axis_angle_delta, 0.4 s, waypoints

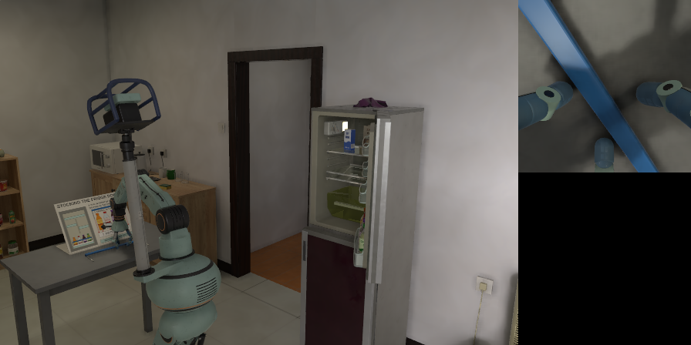R 617 -105 817, 0 0 -100, 42 -91 0, 59, tips 0 -38 147, 32 19 146, -33 18 146. Base. Camera -1555 1153 1761, 64 -74 -21, -75 -66 0

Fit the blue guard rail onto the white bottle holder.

position: 0.0 0.0 0.0; gripper: 5.3; index: -0.8 -0.5 0.0; middle: 0.0 0.0 0.0
